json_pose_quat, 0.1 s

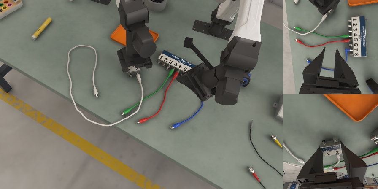R 387 16 871, 20 10 -98, -54 84 -2, 54. L 431 210 960, -4 -48 -88, -88 44 -20, 32. Camera 907 174 1621, -48 -9 -87, -31 95 7
{"right": {"position": [0.387, 0.016, 0.871], "rotation": [0.109, -0.282, 0.953, 0.020], "gripper": 0.054}, "left": {"position": [0.431, 0.210, 0.960], "rotation": [0.144, 0.489, -0.836, 0.201], "gripper": 0.032}}

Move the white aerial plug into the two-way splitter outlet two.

{"right": {"position": [0.388, 0.019, 0.866], "rotation": [0.112, -0.280, 0.953, 0.026], "gripper": 0.044}}
